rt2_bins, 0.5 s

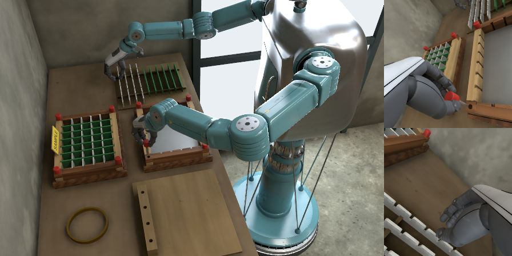R 696 -302 71, 0 0 -100, 99 13 0, 12, tips 15 33 124, 21 60 125, 4 60 125. L 569 162 133, 0 0 -100, -74 67 0, 13, tips 16 -32 124, 21 -61 125, 4 -60 125. Base. Camera 507 1091 1065, -7 -72 -69, -100 10 0

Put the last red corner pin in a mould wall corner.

0 128 128 128 128 128 128 223 128 128 128 128 128 128 128 128 128 126 128 116 121 123 126 255 128 128 128 128 128 128 128 128 128 128 128 128
